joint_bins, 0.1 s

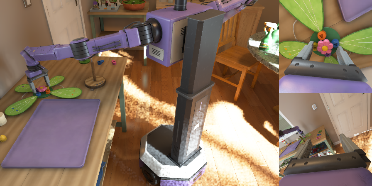R joints 53 134 78 134 44 -66 70, 303 -361 993, 72 69 -7, 64 -71 -29, 94. L joints 72 66 94 41 -58 -92 10, 490 666 820, 0 0 -100, -15 99 0, 77. Torso joints 731. Base. Camera -678 894 1507, 62 -52 -58, -65 -76 -1

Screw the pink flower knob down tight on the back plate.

128 128 128 128 128 128 128 255 125 127 133 126 125 126 170 209 129 128 128 128
